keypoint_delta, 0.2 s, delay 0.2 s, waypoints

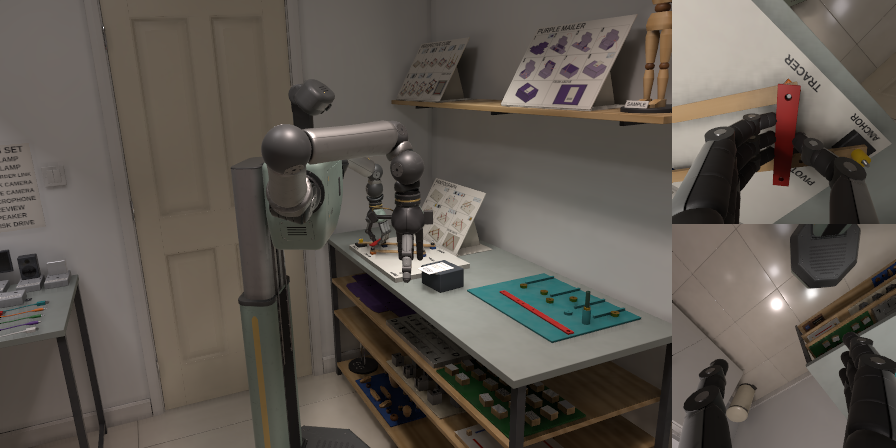R 150 449 1216, 0 100 -1, 19 1 98, 126, tips 0 -75 145, 23 74 147, 0 74 147, -23 74 147. L 149 730 2306, 3 100 -3, -84 5 54, 16, tips 0 18 144, 23 -16 146, 0 -16 146, -23 -16 146. Base. Camera 800, -1 27 96, 100 5 0

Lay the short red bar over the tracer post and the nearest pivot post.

R500500499501501501501499501 L500505500512499492487500508t500480491i500511495m500511496r500511496 B500500500
